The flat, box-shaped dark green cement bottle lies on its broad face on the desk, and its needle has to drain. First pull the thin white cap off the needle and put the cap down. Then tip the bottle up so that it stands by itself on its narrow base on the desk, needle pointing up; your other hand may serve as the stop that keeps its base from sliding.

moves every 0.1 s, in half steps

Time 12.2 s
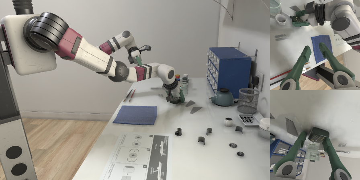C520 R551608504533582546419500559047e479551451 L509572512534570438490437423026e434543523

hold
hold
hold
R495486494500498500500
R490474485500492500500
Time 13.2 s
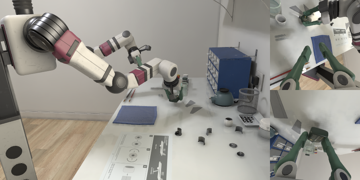C520 R547601494523582552408501540043e478559438 L509572512534570438490437423026e434543523

R483502451501464502500
R482502449501464502500
R482502449500464500500
R482502449500464500500
R482502449500464500500
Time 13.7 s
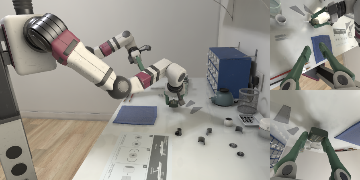C520 R542601480504582557400501506043e482559424 L509572512534570438490437423026e434543523

R482502449500464500500
R483504451499466503500
R485506456499468503500
R489510463500472500500
R493518477500478500500
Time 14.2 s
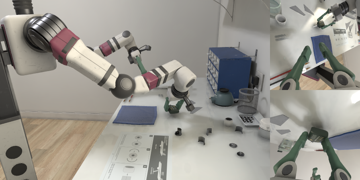C520 R538603467486582556403500475043e486555417 L509572512534570438490437423026e434543523

R494522487498484501500
R496520495497488499500
R497514499499492498500
R498508501
hold
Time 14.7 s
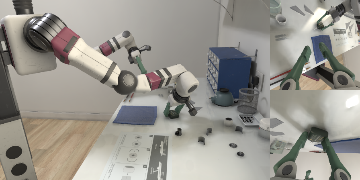C520 R537608465480582554406500465043e488553420 L509572512534570438490437423026e434543523

hold
hold
R500500500500500500522
hold
hold
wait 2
